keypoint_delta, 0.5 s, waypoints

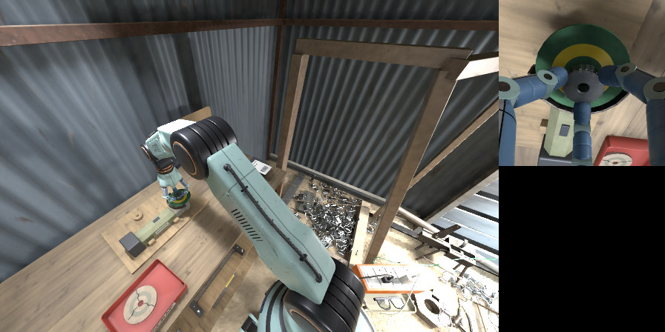R -326 597 472, 0 100 -1, 63 -1 -78, 33, tips 0 -23 146, 22 13 146, -21 13 146. Base. Camera 720, 0 67 74, 100 0 0

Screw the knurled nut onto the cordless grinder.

R501503501508500488490500511t500512495i485491493m515492494
